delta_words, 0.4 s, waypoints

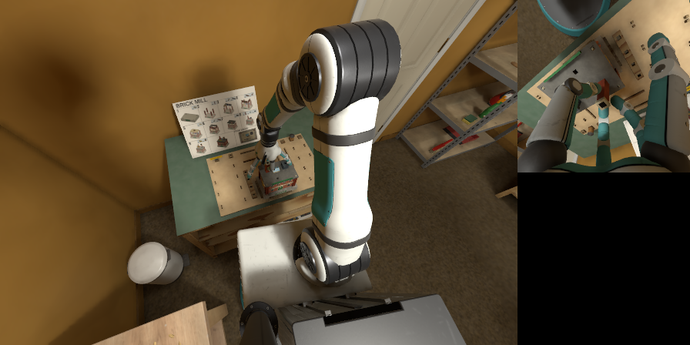R 39 730 476, 1 100 -2, -34 2 94, 23, tips 0 -20 146, 94 -30 143, 12 16 146, -12 16 146, -94 -30 143. Base. Camera 920, 0 86 51, 100 0 0

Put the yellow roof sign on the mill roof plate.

R up 25 open 4t500499500i518494487m500501500r499501500l482495487 B500499500
